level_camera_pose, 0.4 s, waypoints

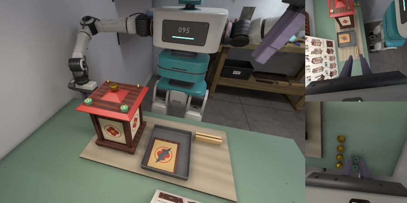R -354 537 625, 0 100 0, -97 0 26, 23. L 297 142 384, -30 95 8, 26 0 97, 28. Base. Camera 552, 0 62 78, 100 -1 0
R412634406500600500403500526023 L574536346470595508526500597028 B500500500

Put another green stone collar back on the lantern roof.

R413625406500600500403500526017
